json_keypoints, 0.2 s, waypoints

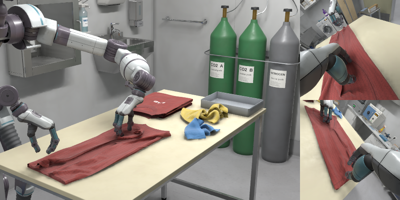R 657 -238 87, 1 -1 -100, 80 60 0, 26, tips 22 35 153, 30 81 154, 6 81 154. L 705 209 37, -6 1 -100, -3 100 1, 56, tips 21 -20 153, 30 -96 155, 6 -97 155. Base. Camera 1918 -1256 764, -56 77 -29, 81 59 0
{"right": {"points": [656.6, -237.0, 207.5, 639.0, -251.4, 87.4, 675.6, -224.1, 87.5], "thumb": [21.5, 35.2, 153.1], "index": [30.1, 81.3, 154.4], "middle": [6.0, 81.3, 154.2]}, "left": {"points": [712.2, 208.2, 157.2, 704.1, 247.1, 37.8, 706.2, 171.6, 36.9], "thumb": [21.2, -20.3, 153.5], "index": [29.8, -96.0, 154.7], "middle": [5.6, -96.5, 154.8]}, "base": [0.0, 0.0, 0.000]}

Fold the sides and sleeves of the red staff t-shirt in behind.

{"right": {"points": [655.5, -237.7, 207.5, 639.2, -255.2, 87.6, 671.9, -222.8, 87.3], "thumb": [21.7, 34.9, 153.1], "index": [30.0, 80.6, 154.6], "middle": [6.0, 81.2, 154.2]}, "left": {"points": [732.5, 206.8, 157.2, 724.7, 246.2, 37.9, 726.9, 170.4, 36.8], "thumb": [21.3, -20.0, 153.5], "index": [29.7, -96.1, 154.7], "middle": [5.6, -96.6, 154.8]}}
